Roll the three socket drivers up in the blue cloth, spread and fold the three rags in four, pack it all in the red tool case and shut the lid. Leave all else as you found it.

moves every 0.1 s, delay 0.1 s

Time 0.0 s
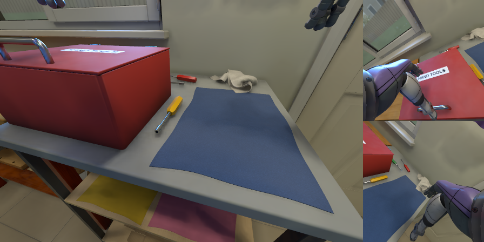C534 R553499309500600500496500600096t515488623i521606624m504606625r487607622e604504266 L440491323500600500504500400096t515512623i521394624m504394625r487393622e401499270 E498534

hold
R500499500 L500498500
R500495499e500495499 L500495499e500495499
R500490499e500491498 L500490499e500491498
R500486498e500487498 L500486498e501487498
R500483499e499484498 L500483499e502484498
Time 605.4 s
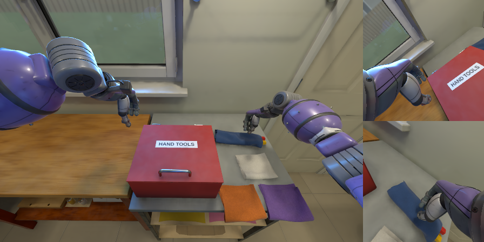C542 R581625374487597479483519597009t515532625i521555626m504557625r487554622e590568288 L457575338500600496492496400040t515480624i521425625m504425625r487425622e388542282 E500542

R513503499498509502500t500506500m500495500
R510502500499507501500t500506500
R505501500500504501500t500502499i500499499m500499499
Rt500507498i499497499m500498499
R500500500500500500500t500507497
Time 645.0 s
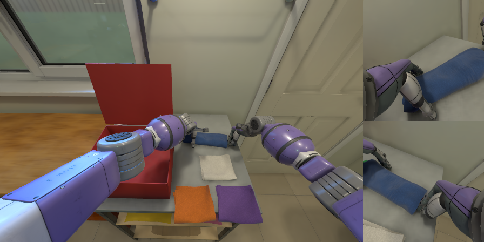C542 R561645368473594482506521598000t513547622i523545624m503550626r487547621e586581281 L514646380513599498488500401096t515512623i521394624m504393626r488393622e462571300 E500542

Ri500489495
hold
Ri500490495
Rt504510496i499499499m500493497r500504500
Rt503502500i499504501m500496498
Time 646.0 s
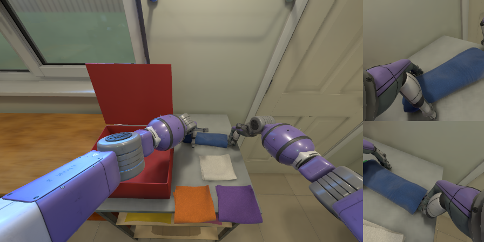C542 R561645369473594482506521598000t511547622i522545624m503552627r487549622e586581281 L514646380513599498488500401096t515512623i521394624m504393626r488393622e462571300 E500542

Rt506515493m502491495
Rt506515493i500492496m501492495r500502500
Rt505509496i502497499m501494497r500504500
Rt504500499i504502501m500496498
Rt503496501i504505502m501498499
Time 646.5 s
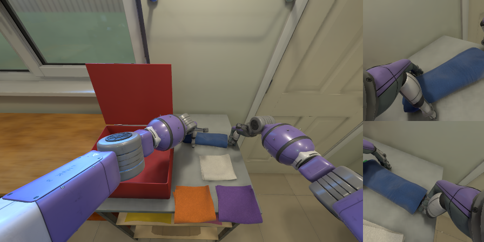C542 R561645369473594482506521598000t510548621i520544623m503553626r487549621e586581281 L514646380513599498488500401096t515512623i521394624m504393626r488393622e462571300 E500542

Ri502505502
Rm500498499
Rt501497501
Rt502498501i501500500m500497499r500496500
Rt503507498i499494498m501495498
Rt504514494i498491496m501492496
Rt504515494i497491496
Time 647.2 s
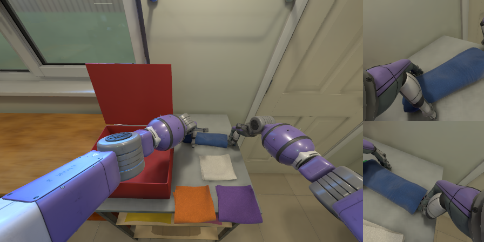C542 R561645368473594482506521598000t512547621i523544624m503552626r487548621e586581281 L514646380513599498488500401096t515512623i521394624m504393626r488393622e462571300 E500542

Ri497494497m502492496
Rt504514494
Rm502492496
Rt504514494i496494497m501491495
hold
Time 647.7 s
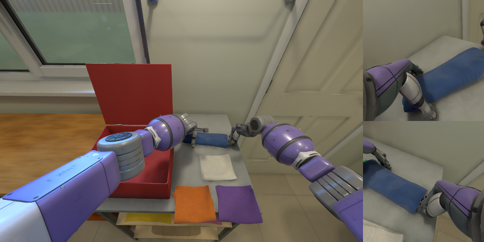C542 R561645368473594482506521598000t513549621i523542623m504552626r487547621e586581281 L514646380513599498488500401096t515512623i521394624m504393626r488393622e462571300 E500542

Ri496493496
Ri499490495
hold
Rt505513494i500493497m501492496r500502500
Rt505504498i502500500m501494497r500504500
Rt503494502i502506502m501497499
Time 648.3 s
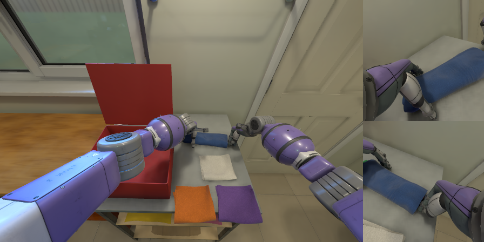C542 R561645369473594482506521598000t512549621i522543623m503553626r487547621e586581281 L514646380513599498488500401096t515512623i521394624m504393626r488393622e462571300 E500542

Ri500506502m501498499
Rt501496501i501505502
Rm500498499
hold
Rt501496501i502504501m500498499
Rt502501499i501497499m500496498r500496500
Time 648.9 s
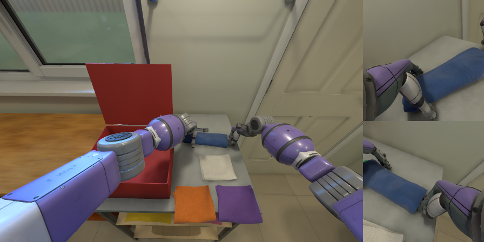C542 R561645369473594482506521598000t512547621i522546624m503553626r487550621e586581281 L514646380513599498488500401096t515512623i521394624m504393626r488393622e462571300 E500542

Rt503510496i499492497m501493497
Rt504515494i497490496m501492496
Ri497493497m502492496
Ri497492496
Rt505514494i499492496
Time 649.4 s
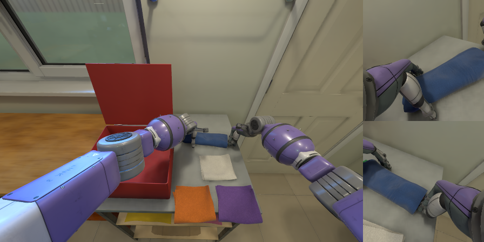C542 R561645368473594482506521598000t512549621i522542623m503552626r487547621e586581281 L514646380513599498488500401096t515512623i521394624m504393626r488393622e462571300 E500542

Rt504513494i497494497
Rt505512495i501496498m501492496r500504500
Rt505505498i503500500m500494497
Rt503497501i503505502m500497498
Rt501494502i501507503m500497499
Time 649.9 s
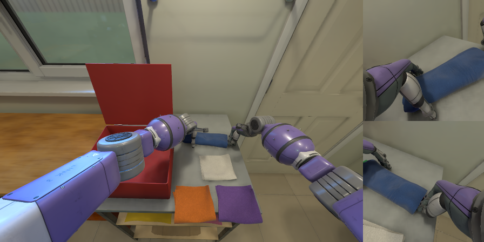C542 R561645369473594482506521598000t512549621i522543623m503553627r487550621e586581281 L514646380513599498488500401096t515512623i521394624m504393626r488393622e462571300 E500542

Rt502498500i501500500m501496498r500497501
Rt503507497i499494497m501493497
Rt504514493i498490495m501491495
Rt505515494
hold
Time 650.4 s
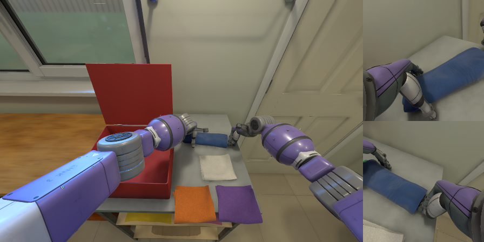C542 R561645368473594482506521598000t510548620i519542622m502552626r487547622e586581281 L514646380513599498488500401096t515512623i521394624m504393626r488393622e462572300 E500542

Rt507506498i503502500m502494497r500504499
Rt507498501i504507503m502497499
Rt506496501i504507503m501498499
hold
Ri502505502
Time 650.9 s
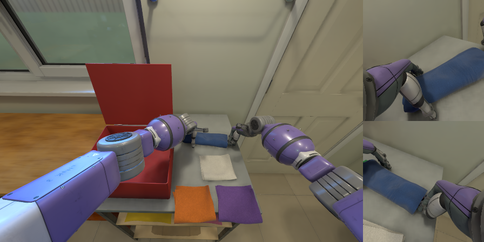C542 R561645369473594482506521598000t511547620i521544623m503553627r487551621e586581281 L514646380513599498488500401096t515512623i521394624m504393626r488393622e462571300 E500542

Ri502505502
Rt503496501
Ri502506502
Rt502496501
Ri502505502
hold
Rt502496501
Rt502501500i501498499m501496498r500496500
Rt503510497i499491496m501494497
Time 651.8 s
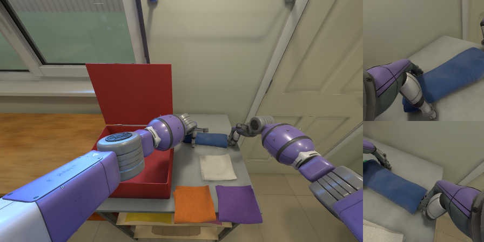C542 R561645368473594482506521598000t512545620i524548625m503552626r487551621e586581281 L514646380513599498488500401096t515512623i521394624m504393626r488393622e462571300 E500542

Rt504516494i496487494m501492496
Ri496491496
Rt504514494i497491495
Ri499490495
Rt504513495i497492496
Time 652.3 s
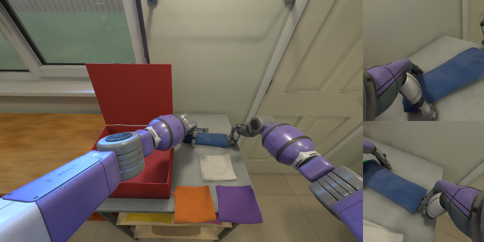C542 R561645368473594482506521598000t513549620i523543623m503551626r487547621e586581281 L514646380513599498488500401096t515512623i521394624m504393626r488393622e462571300 E500542

Rt507514495i501491496
hold
Rt507514494i503493497m502492496r500504500
Rt506506498i504499500m502494497
Rt504497501i503504502m501497499
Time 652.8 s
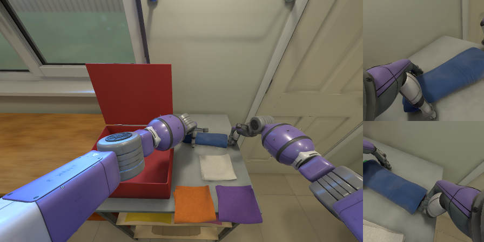C542 R561645369473594482506521598000t512549621i522543623m503553627r487549621e586581281 L514646380513599498488500401096t515512623i521394624m504393626r488393622e462571300 E500542

Rt502495501i499503501r500497501
Rt503503499i498496498m501494497
Rt504512495i498491496m501492496
Rt505515494i498491496m501491496
Ri498496498m501492496r500503500
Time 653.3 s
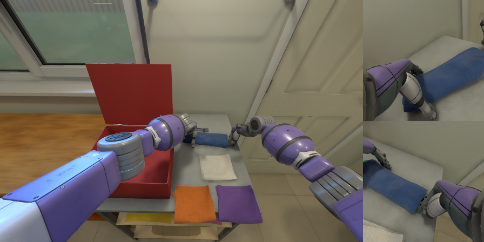C542 R561645368473594482506521598000t512548621i523542623m503552626r487547622e586581281 L514646380513599498488500401096t515512623i521394624m504393626r488393622e462572300 E500542

Rt503506498i498502501m501495497
Rt501496501i499506502m501498498
Rt501495502i500506503m501498499
hold
Rt501496501i501503501
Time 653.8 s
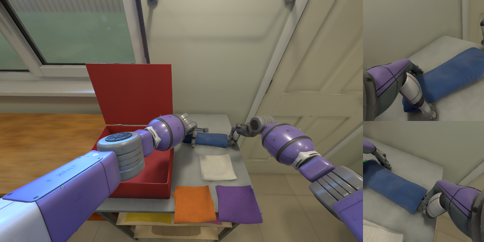C542 R561645369473594482506521598000t512548621i522546624m503553626r487550622e586581281 L514646380513599498488500401096t515512623i521394624m504393626r488393622e462571300 E500542

Ri501503501
Ri502503501m500498499
hold
Rt500496501i502504502
hold
Rt501497501i501501500m500497499r500496500
Rt502505499i499496499m501495498
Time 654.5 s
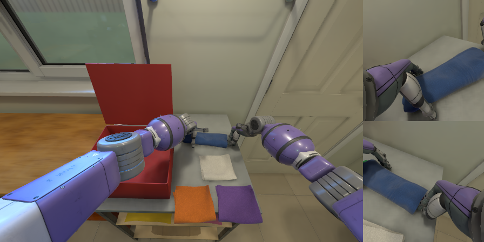C542 R561645369473594482506521598000t512546621i523547624m503552627r487550622e586581281 L514646380513599498488500401096t515512623i521394624m504393626r488393622e462572300 E500542

Rt503513495i498490496m501493496
Rt504516493i496489495m501492495
Ri496492496
Rt504514494m502492496
Ri498492496
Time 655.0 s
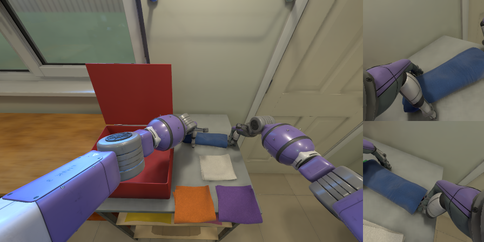C542 R561645368473594482506521598000t512549620i523542623m502551626r487546622e586581281 L514646380513599498488500401096t515512623i521394624m504393626r488393622e462571300 E500542

Ri497494497
Ri497492496
hold
Lt500499501i500502501m500502500r500502500
R503500500i500490495m501490495 L499495500500499501500t500500501i500501501m500501500r500501500
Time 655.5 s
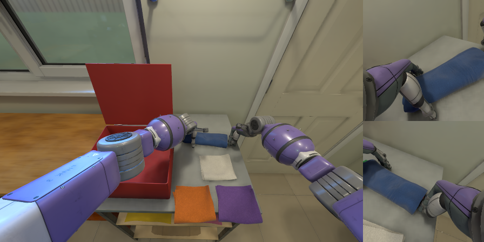C542 R561645369473594482506521598000t510549621i518543623m503553627r487546622e586581281 L514646380513599498488500401096t515512623i521394624m504394626r488393622e462571301 E500542

R507501501 L499489499500499502500t500498501i500502501m500502500r500502500
R510500501i501493497m501491495r500502500 L498483499501498504500
R509500501t505507497i502499499m501493496r500504500 L498482498500497504500t500497501i500502501m500502500r500502500e490490507
R508500501t503498501i502504502m501496498 L497484499500496505500m500501500r500502500
R506499502t502495502i502506502m501497499 L496488499500496506500t500493502i500505501m500503500r500504500
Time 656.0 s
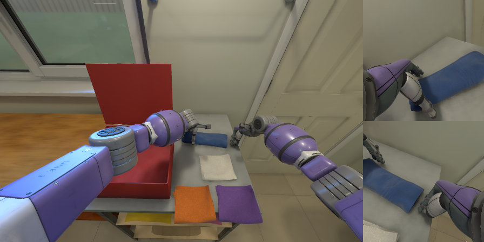C542 R565645369473594481506521598000t511549621i522543623m503553626r487549622e586580281 L513639379508600499492500400096t515509624i521398625m504396625r488396622e458569302 E500542

R503499503t502495501 L495493498500496506500t500497501i500502500m500504500
R501500503t501495501 L493495498500495507500t500497501i500498499m500501500r500504500
R500500504t501496501 L490498498500494509500t500502499i500494498m500501500r500501500
R500500505t501496501i502504502m500498499 L489498499500494510500t500499499i500499498m500505500r500505500
R500500505 L487498499499494510500t500498500i500503499m500505500
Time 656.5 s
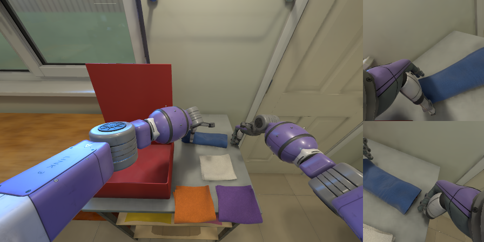C542 R566645370473594482506521598000t512548621i522545624m503553627r487550622e585580283 L509636378495600500501500400089t515505625i521403627m504399625r488401622e459566304 E500542

R499501505t500496501 L485498499499493511500t500496500i500506499m500505500r500505500
R499500506 L485499499499493512500t500496500i500502499m500505500r500505500
R500500506 L486500499498493511500i500503500m500505500r500505500
R501500506 L486500499498493510500t500497500i500504500m500505500r500504500
R500500506 L486500499498494510500t500496500m500505500r500504500
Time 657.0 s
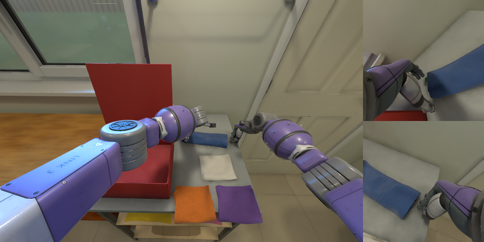C542 R566645373473594481506521598000t512546621i524548625m503552627r487550622e583579286 L501636378476597496513499401077t515500625i521408626m504408625r488409622e465565303 E500542

R500500505 L488500500498495509500i500503500m500504500
R500501503 L491500500498496507500t500497500i500502500
R500501502 L495500499t500497500
Lm500501500
Lt500500499
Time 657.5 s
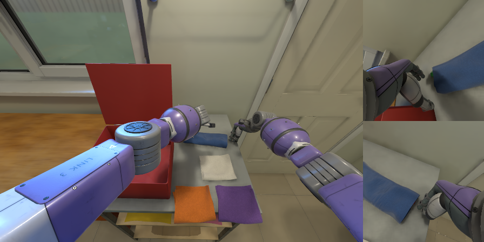C542 R566646375473594482506521598000t512546621i524549625m503552626r487550622e580578288 L496636377465593491520498402068t515495625i521413626m504412625r488412622e474564301 E500542

Lt500499500
Lt500494500i500503500m500502500
Lt500499500i500500499m499500500
hold
Ri499500500 L501500500i500498500m500499500
